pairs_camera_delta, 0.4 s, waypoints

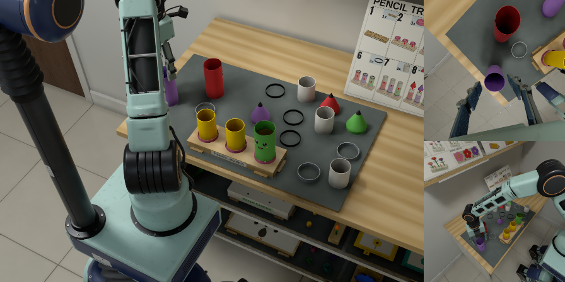R -141 -217 1613, 8 67 74, 58 58 -58, 71. Base. Camera 1189, -8 -66 -74

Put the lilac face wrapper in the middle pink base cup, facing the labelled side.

position x=+2 y=+15 z=+17 rotation rx=-0.2 ry=-0.3 rz=-0.2 | base forward=+0 left=+0 turn_left=+0.0
